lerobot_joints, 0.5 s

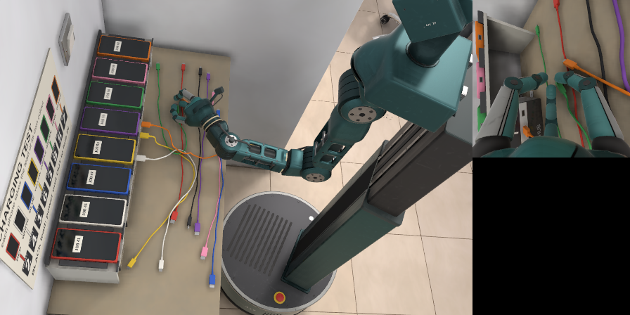R joints -17 -7 104 -92 -44 -87, 539 -24 38, 78 -33 -54, -44 34 -83, 15, tips 0 -16 153, 14 8 153, -14 8 153. Torso joints 663. Base. Camera 205 733 1228, 7 -49 -87, -89 -41 17
{"j1.pos": -16.7, "j2.pos": -6.6, "j3.pos": 104.0, "j4.pos": -92.4, "j5.pos": -44.3, "j6.pos": -86.6, "grip.pos": 10, "thumb_x.pos": 0.0, "thumb_y.pos": -15.6, "thumb_z.pos": 152.8, "index_x.pos": 13.8, "index_y.pos": 8.0, "index_z.pos": 152.9, "middle_x.pos": -13.7, "middle_y.pos": 7.9, "middle_z.pos": 152.6, "t1.pos": 663.2, "forward.pos": 0.0, "left.pos": 0.0, "turn_left.pos": 0.0}

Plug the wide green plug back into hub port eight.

{"j1.pos": -25.1, "j2.pos": 2.2, "j3.pos": 97.1, "j4.pos": -90.5, "j5.pos": -62.5, "j6.pos": -101.8, "grip.pos": 10, "thumb_x.pos": 0.0, "thumb_y.pos": -16.1, "thumb_z.pos": 152.9, "index_x.pos": 13.5, "index_y.pos": 7.4, "index_z.pos": 152.3, "middle_x.pos": -13.9, "middle_y.pos": 8.0, "middle_z.pos": 152.6, "t1.pos": 663.2, "forward.pos": -0.1, "left.pos": 0.0, "turn_left.pos": 0.0}
